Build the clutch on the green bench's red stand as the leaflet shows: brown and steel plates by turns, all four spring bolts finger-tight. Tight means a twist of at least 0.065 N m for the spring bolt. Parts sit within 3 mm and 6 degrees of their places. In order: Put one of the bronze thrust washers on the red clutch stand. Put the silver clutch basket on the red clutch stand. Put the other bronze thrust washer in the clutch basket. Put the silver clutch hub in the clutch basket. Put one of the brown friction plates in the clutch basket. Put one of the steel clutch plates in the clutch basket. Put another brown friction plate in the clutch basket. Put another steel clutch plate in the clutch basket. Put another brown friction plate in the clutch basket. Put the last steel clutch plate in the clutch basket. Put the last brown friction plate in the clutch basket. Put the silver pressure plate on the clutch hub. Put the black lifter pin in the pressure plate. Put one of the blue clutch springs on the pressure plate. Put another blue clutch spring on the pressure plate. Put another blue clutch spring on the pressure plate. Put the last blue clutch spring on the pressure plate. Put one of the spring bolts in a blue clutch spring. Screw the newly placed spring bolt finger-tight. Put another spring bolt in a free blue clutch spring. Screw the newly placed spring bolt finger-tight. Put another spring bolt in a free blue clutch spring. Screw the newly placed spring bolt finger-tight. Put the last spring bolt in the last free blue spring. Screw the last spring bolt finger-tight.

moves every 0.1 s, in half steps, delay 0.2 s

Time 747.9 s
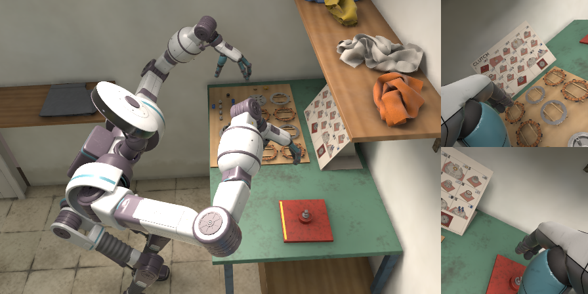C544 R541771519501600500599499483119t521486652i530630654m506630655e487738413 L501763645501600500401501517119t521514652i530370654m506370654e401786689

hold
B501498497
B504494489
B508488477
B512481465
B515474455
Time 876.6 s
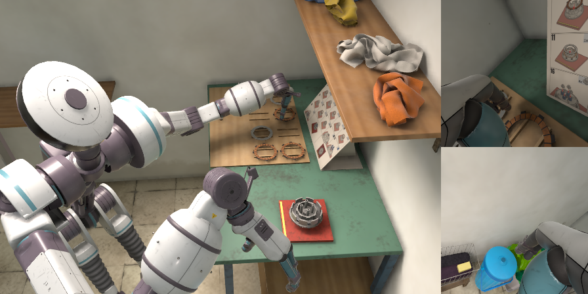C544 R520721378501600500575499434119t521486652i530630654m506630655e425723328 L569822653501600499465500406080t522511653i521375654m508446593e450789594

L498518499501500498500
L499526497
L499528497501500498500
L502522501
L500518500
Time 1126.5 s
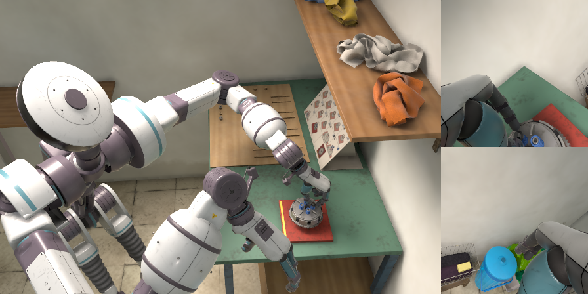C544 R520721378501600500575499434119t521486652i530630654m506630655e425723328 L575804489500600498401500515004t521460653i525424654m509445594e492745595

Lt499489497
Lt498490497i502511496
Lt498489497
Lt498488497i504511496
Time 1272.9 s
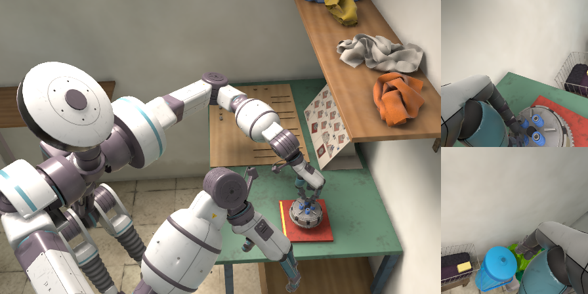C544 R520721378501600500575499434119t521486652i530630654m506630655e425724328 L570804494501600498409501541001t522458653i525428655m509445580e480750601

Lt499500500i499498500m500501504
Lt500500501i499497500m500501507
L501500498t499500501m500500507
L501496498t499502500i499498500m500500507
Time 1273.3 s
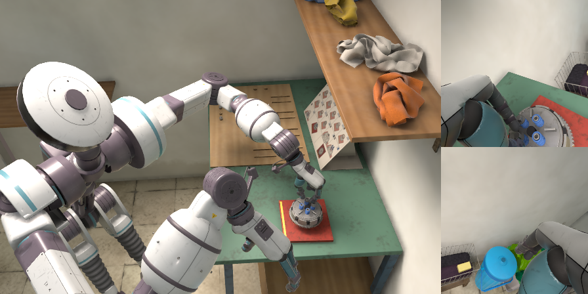C544 R520721378501600500575499434119t521486652i530630654m506630655e425724328 L570804494500600498409501541005t522460653i524424655m509446584e480750601

L501490498t499500500i499499500m499500506
L500484500t500502500i499497500
L500480500t500502500i500498500
L500484500i500499500m500500501
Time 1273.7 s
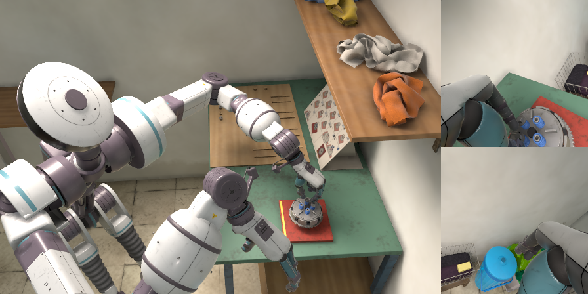C544 R520721378501600500575499434119t521486652i530630654m506630655e425724328 L570803494500600498409501541007t521461653i523422655m509446591e481750601

hold
hold
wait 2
L494498511
L487498525
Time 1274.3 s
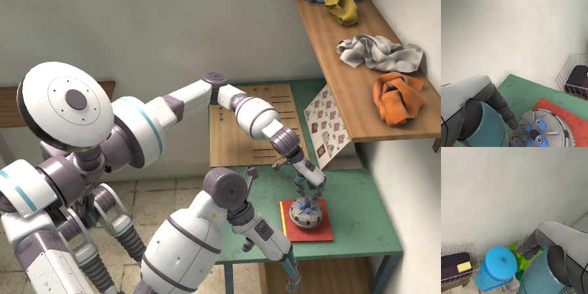C544 R520721378501600500575499434119t521486652i530630654m506630655e425724328 L570800494500600498409501541009t521463653i523421655m508446592e481750601

L477498544499496502500
L469498563501492503500
L459498582502488501500e412544526
L452500595500484500500e396544527
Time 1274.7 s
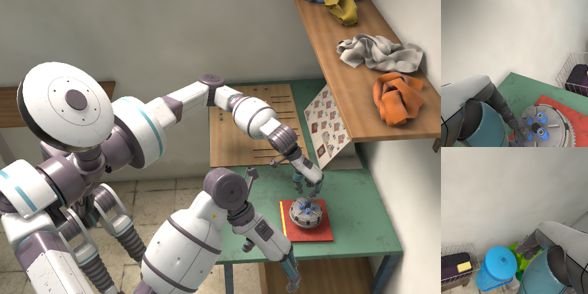C544 R520721378501600500575499434119t521486652i530630654m506630655e425724328 L568800498500600498409501540009t521463653i523421655m508446592e475754603

L450504605500480500500
L449508606502476501500
L447512605502474501500
L447514605502474501500
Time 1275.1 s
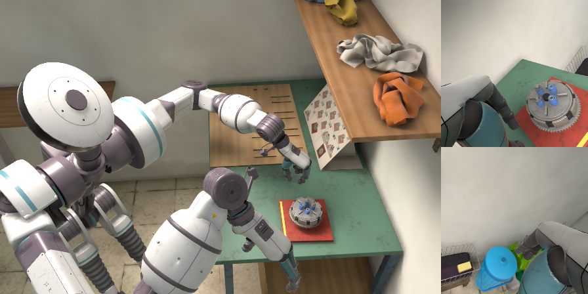C544 R520721378501600500575499434119t521486652i530630654m506630655e425724328 L559800517500600498405501530009t521463653i523421655m508446592e454763608

L450514605502472501500e393518505
L449514606504470502500e397512502
L448514604502470501500e397510498
L448514604502470501500
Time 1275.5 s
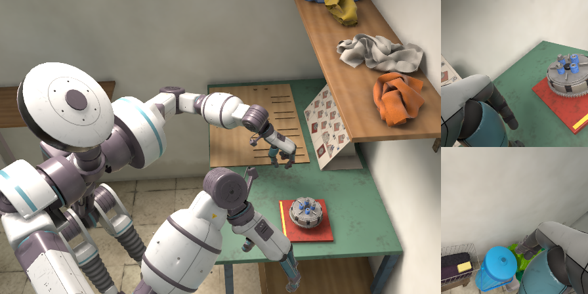C544 R520721378501600500575499434119t521486652i530630654m506630655e425724328 L549802538501600498401501512009t521463653i523421655m508446592e431770610

L450514605502468501500
L449514606502466501500
L447516605501466503500
L447514605502468501500
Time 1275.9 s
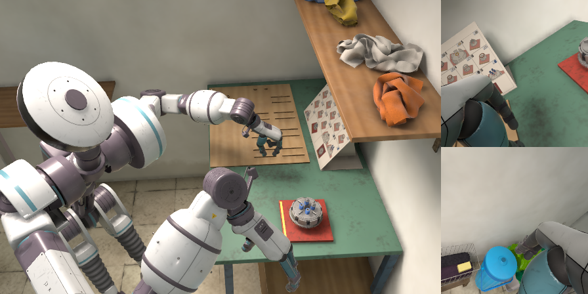C544 R520721378501600500575499434119t521486652i530630654m506630655e425724328 L538805560501600498400501491009t521463653i523421655m508446592e410773608

L450514605502468501500e426502482
L449514602502466501500e433500481
L450514605502466501500e440500480
L448516604502468501500
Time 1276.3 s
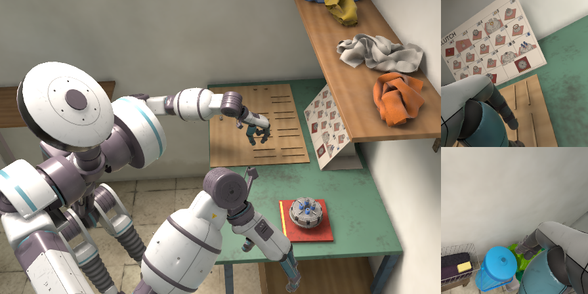C544 R520721378501600500575499434119t521486652i530630654m506630655e425724328 L528808581500600498405500468009t521463653i523421655m508446592e393775604

L448514604502468501500
L448514604502468501500
L450514605502468501500
L450514605502470501500
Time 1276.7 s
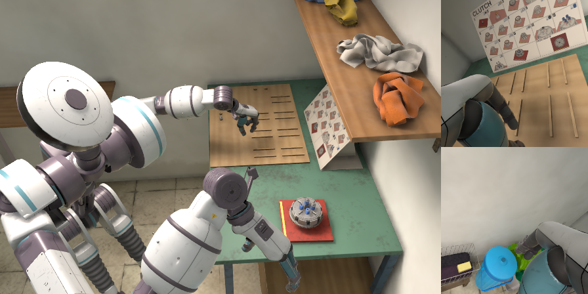C544 R520721378501600500575499434119t521486652i530630654m506630655e425724328 L517811602500600498415499447009t521463653i523421655m508446592e381775599

L448514604502470501500
L448514604502472501500
L449514602502474501500
L450512605502474501500e482494495
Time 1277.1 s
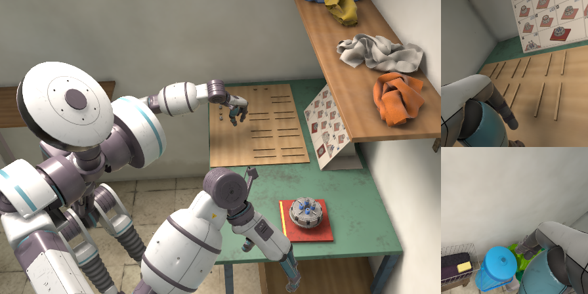C544 R520721378501600500575499434119t521486652i530630654m506630655e425723328 L507814624500600498429499430009t521463653i523421655m508446592e373776596

L451514603503476499500e486492497
L451514603503478499500
L452514597502482501500
L455512589502484501500
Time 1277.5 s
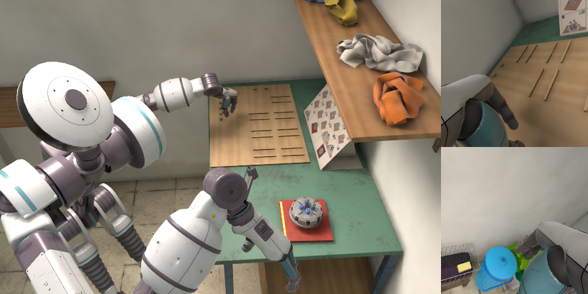C544 R520721378501600500575499434119t521486652i530630654m506630655e425724328 L497817645500600498443499418009t521463653i523421655m508446592e370775594

L462510577
L467508564
L472506553
L478504542
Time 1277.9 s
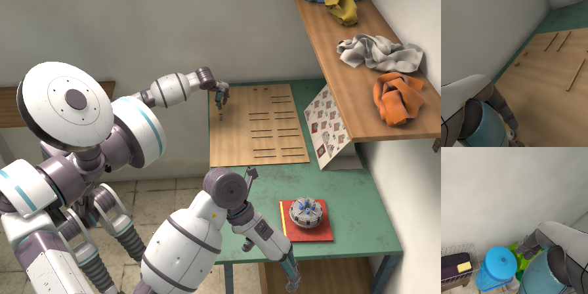C544 R520721378501600500575499434119t521486652i530630654m506630655e425724328 L487819664500600498452499412009t521463653i523421655m508446592e369773595

L487504529
L492502519
L495502509
hold
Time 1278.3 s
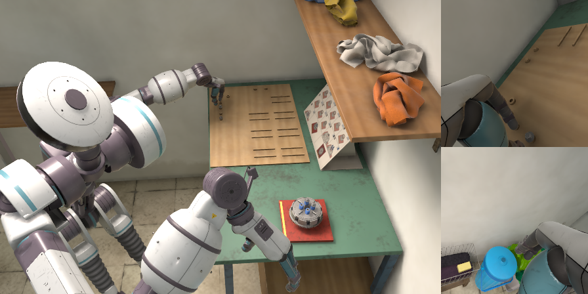C544 R520721378501600500575499434119t521486652i530630654m506630655e425724328 L483820673500600499452499412009t521463653i523421655m508446592e368771595

hold
hold
hold
L506504497
L513508493
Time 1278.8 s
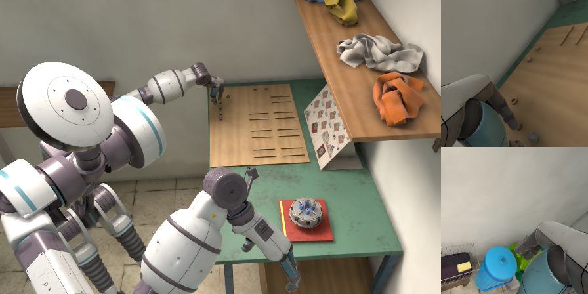C544 R520721378501600500575499434119t521486652i530630654m506630655e425724328 L482820674500600499452499412009t521463653i523421655m508446592e368771595

L516514490501500498500
L515518490
L512520490
L510518494
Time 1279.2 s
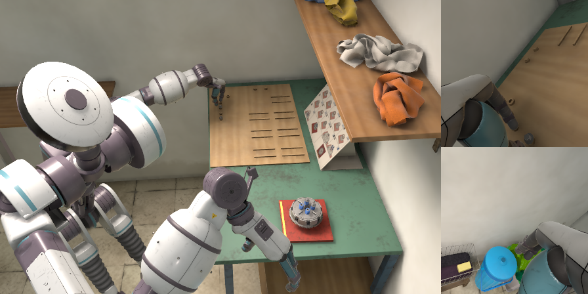C544 R520721378501600500575499434119t521486652i530630654m506630655e425724328 L484822673500600499452500412009t521463653i523421655m508446592e369773595

L504516497
L500512500
L500508500
L500506500
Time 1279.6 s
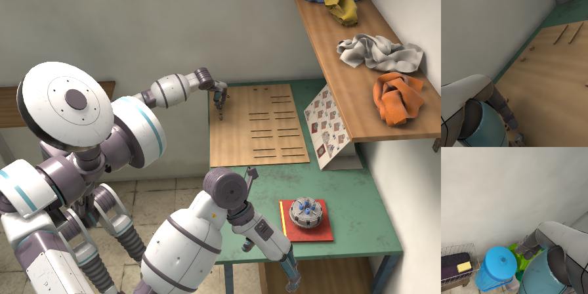C544 R520721378501600500575499434119t521486652i530630654m506630655e425724328 L486826672501600500452500412009t521463653i523421655m508446592e370775595

hold
hold
Lt500498500i500502500
Lt500495500i500505500
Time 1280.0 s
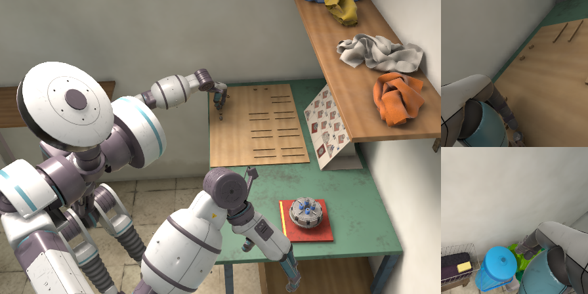C544 R520721378501600500575499434119t521486652i530630654m506630655e425724328 L486827672501600500452500412009t521463653i523421655m508446592e370776594

Lt500495500
Lt500495500i501505500
Lt500496500i501505500
Lt500496500i501505500
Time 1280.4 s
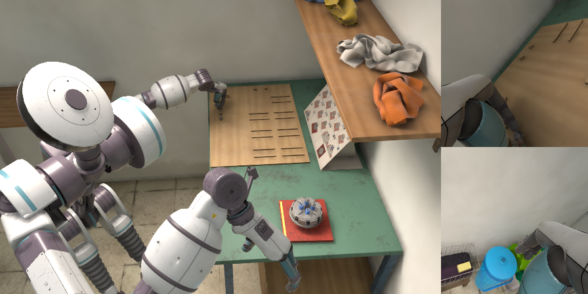C544 R520721378501600500575499434119t521486652i530630654m506630655e425724328 L486827672501600500452500412003t521459653i524425655m508446592e370776594

Lt500499499i500502499
Lt501495498i501505498m500500498
Lm500500496
Lt501494499i501505499
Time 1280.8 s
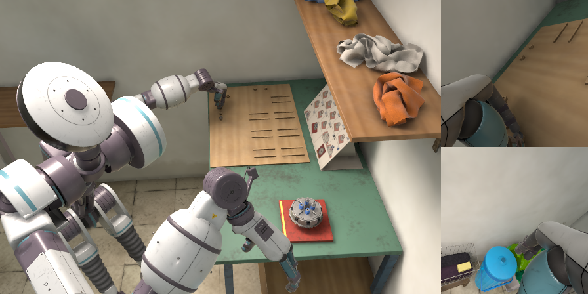C544 R520721378501600500575499434119t521486652i530630654m506630655e425724328 L486827672501600500452500412000t521457653i524428655m508446592e370776594

L500500500m500500496
L500498500t501494498i501506498m500500496
L500494500t501492498i501508498m500500496
L502484501i501509497m500500496
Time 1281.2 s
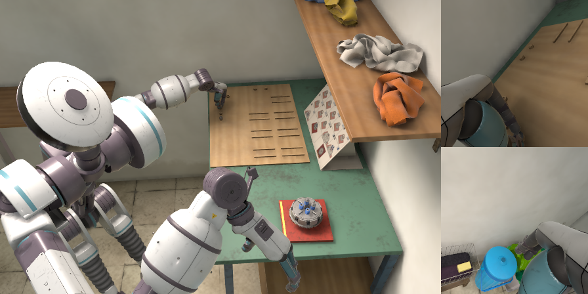C544 R520721378501600500575499434119t521486652i530630654m506630655e425724328 L486827672501600500452500412000t522455653i525429655m508446588e370776594

L502472501
L500456500t501491497m500500496
L500446500
L500460500m500500497
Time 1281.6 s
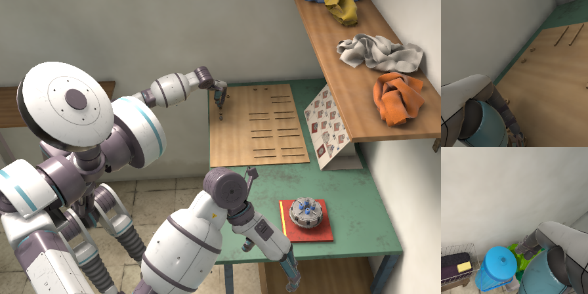C544 R520721378501600500575499434119t521486652i530630654m506630655e425724328 L486823672501600500452500412000t521455653i525431654m508445583e370774595

L500484500m500499498
hold
hold
L506498489
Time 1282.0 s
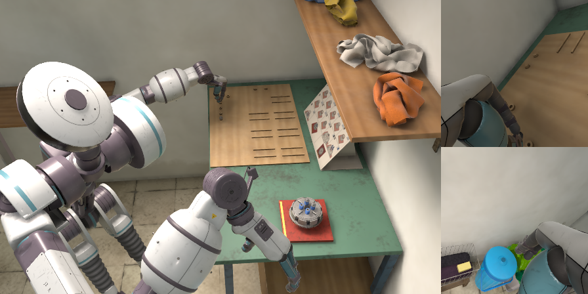C544 R520721378501600500575499434119t521486652i530630654m506630655e425724328 L486816672501600500452500412000t521455652i525430654m508445580e369771597

L510496476
L519494456500502500500
L527492440500504500500
L537490420500508500500
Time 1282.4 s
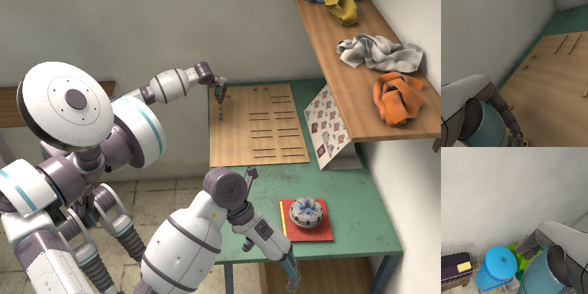C544 R520721378501600500575499434119t521486652i530630654m506630655e425724328 L487816669501600500452500412000t521454652i525430654m508444579e370771596

L542488407500510500500
L545488397498514499500
L546486395498514499500
L546486395500516500500
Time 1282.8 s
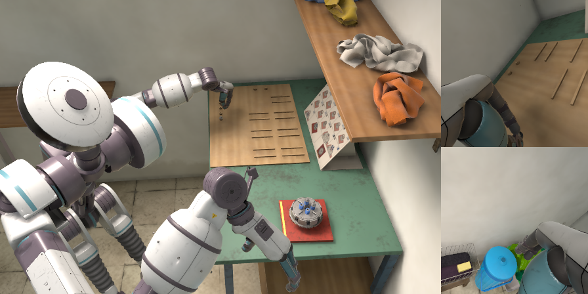C544 R520721378501600500575499434119t521486652i530630654m506630655e425723328 L495814652501600500447501415000t521454652i525430654m508444579e370773595

L548486396500516500500t502492498m500500499
L548488396498518499500e520504508
L548486396498520499500e524504510
L546486395498520499500e530504511
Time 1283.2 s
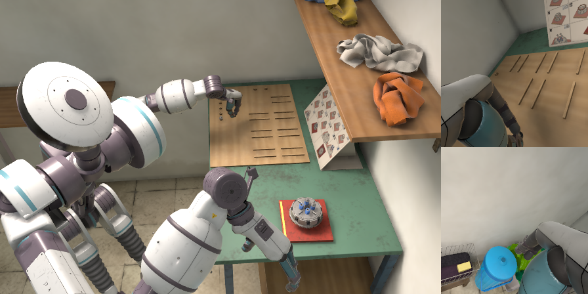C544 R520721378501600500575499434119t521486652i530630654m506630655e425723328 L504811630502600501438502422000t521454652i525430654m508444579e372776595

L546486395498520499500e536506512
L546486395500520500500e542504515
L548486396500520500500e545506517
L549486395498520499500e552508516
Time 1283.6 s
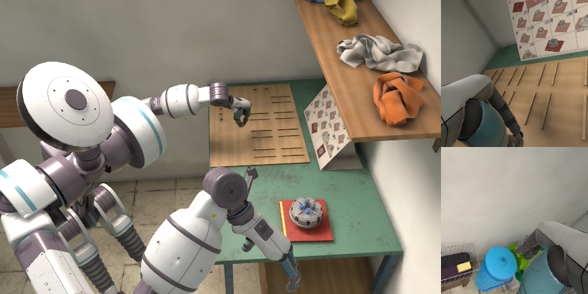C544 R520721378501600500575499434119t521486652i530630654m506630655e425723328 L513808609503600500428502431000t521454652i525430654m508444578e378777597

L546488395498522499500e557506516
L546486395501522498500e561504516
L546486395501522498500e569504516
L548486396498522499500e576504515
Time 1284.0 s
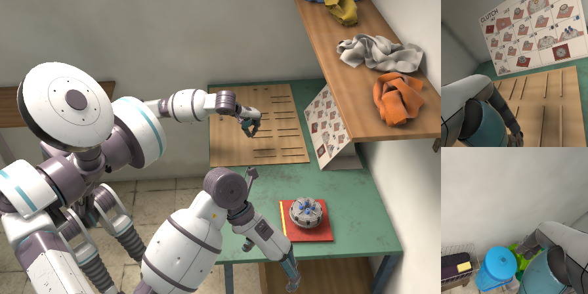C544 R520721378501600500575499434119t521486652i530630654m506630655e425724328 L523805587503600501418503443000t522454652i525431654m508444578e388778601

L548486396498522499500e580502515
L548486396498520499500e587500514
L547486394500520500500
L546486395500520500500
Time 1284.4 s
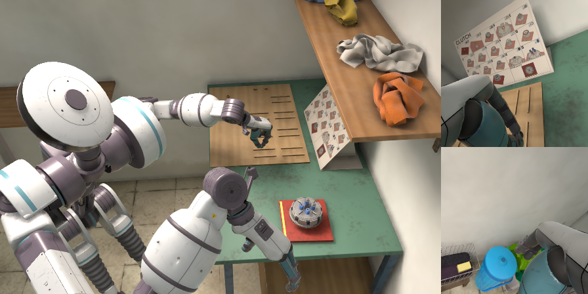C544 R520721378501600500575499434119t521486652i530630654m506630655e425724328 L532802566504600501410504456000t522453652i525431654m508444578e403779604

L546484395499522497500
L546484395499520497500e603488502
L547486394500520500500e611484500
L549486395500518500500e616480495
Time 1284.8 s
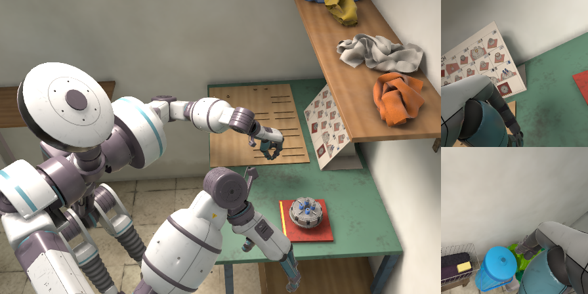C544 R520721378501600500575499434119t521486652i530630654m506630655e425724328 L542799545505600501405505469000t522453652i525431654m508444578e423779606

L548486396498518499500e614476490
L546486395498518499500e615466488
L546488395498516499500
L547490394499516497500
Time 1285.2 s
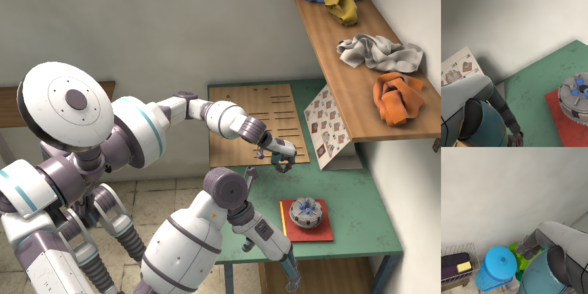C544 R520721378501600500575499434119t521486652i530630654m506630655e425724328 L551796523505600500402505481000t521454653i525430654m508444578e447774605

L546496395499514497500
L543498401498512499500t503492498e610438472
L540500410498510499500
L534502423
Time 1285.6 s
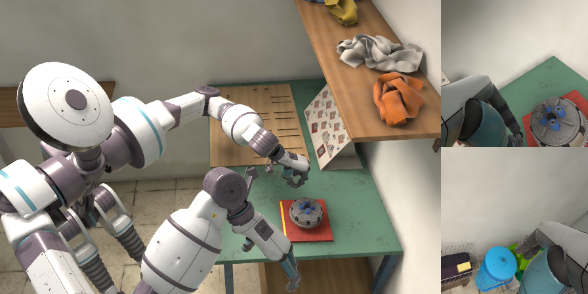C544 R520721378501600500575499434119t521486652i530630654m506630655e425724328 L560795502506600501401506492000t521455653i525430655m508444578e471765600

L528506433
L522510446e566430474
L518516462e550436479
L509518478e526464489
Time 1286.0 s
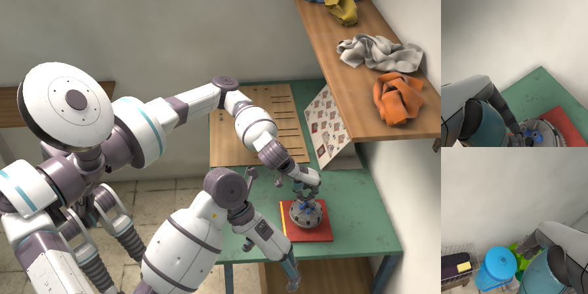C544 R520721378501600500575499434119t521486652i530630654m506630655e425724328 L567796487506600501400506495000t522455653i525430655m508444578e491750594

L504516493e507490495
L498510499e498504499
hold
hold
